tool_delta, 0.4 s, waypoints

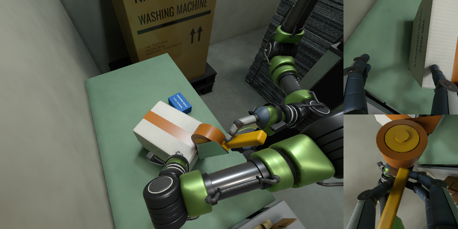R 154 431 182, -84 39 -38, 52 79 -33, 18, tips 0 -17 145, 12 23 146, -12 15 145. L -46 549 129, -25 95 21, 56 -3 83, 126, tips 0 74 146, 12 -74 147, -12 -73 147. Base. Camera 1553, -4 84 55, 100 5 0

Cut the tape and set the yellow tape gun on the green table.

R506495505500501499485t500528485i500472490m500484494 L496499507503499502490t500493503i500500500m500500500 B500500500
